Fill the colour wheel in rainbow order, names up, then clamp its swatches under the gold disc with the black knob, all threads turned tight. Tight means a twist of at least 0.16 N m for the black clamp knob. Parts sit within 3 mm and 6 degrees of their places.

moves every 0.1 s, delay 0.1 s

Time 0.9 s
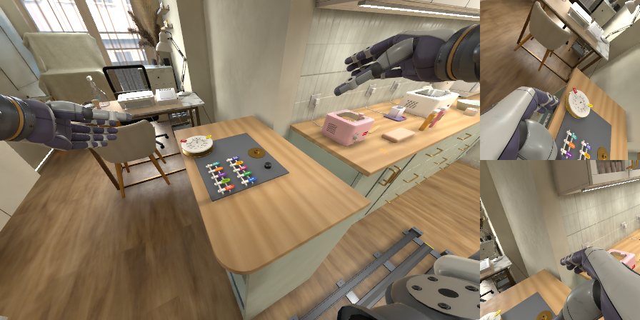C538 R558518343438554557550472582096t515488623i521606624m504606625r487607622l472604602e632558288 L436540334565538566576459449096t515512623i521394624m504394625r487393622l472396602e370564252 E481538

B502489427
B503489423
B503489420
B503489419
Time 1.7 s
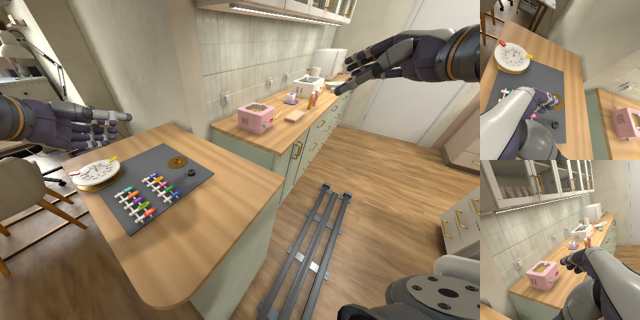C538 R558518343438554557550472582096t515488623i521606624m504606625r487607622l472604602e631558289 L436540334565538566576459449096t515512623i521394624m504394625r487393622l472396602e370564250 E481538

B505494432
B505494438
B504495446
B503496455
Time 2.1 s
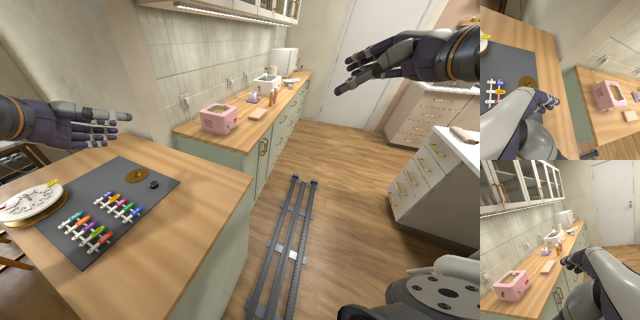C538 R558518343438554557550472582096t515488623i521606624m504606625r487607622l472604602e632558288 L436540334565538566576459449096t515512623i521394624m504394625r487393622l472396602e371564252 E481538

B502498465
B502499476
B501499486
hold
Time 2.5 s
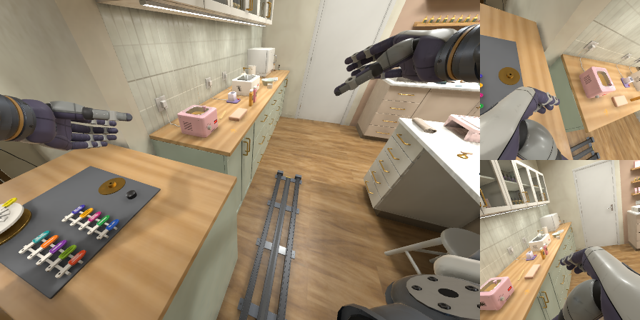C538 R558518343438554557550472582096t515488623i521606624m504606625r487607622l472604602e633558286 L436540334565538566576459449096t515512623i521394624m504394625r487393622l472396602e371564254 E481538

hold
hold
hold
hold
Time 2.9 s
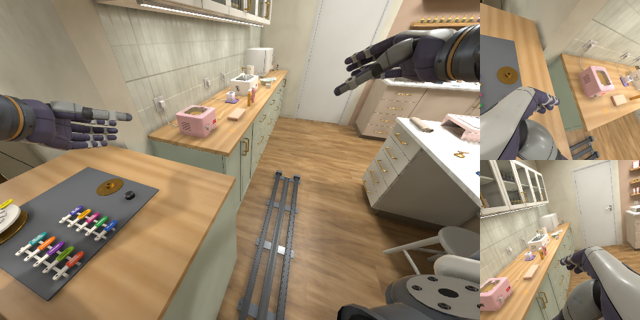C538 R558518343438555557550472582096t515488623i521606624m504606625r487607622l472604602e634558286 L436540334565538566576459449096t515512623i521394624m504394625r487393622l472396602e372564255 E481538

hold
E501500
E514499
E540497
E574495
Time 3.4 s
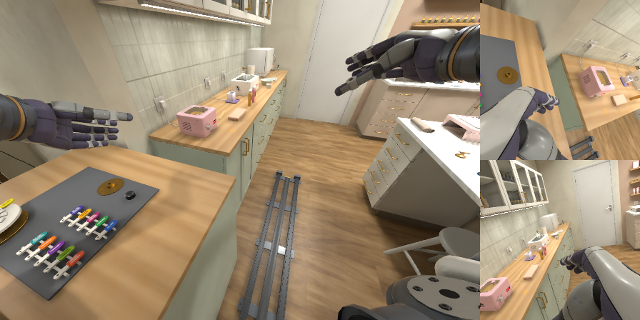C538 R559518343439555557551472581096t515488623i521606624m504606625r487607622l472604602e634558284 L437540335565538565575459448096t515512623i521394624m504394625r487393622l472396602e372564256 E482538

E606493
E631492
E644491
E644491
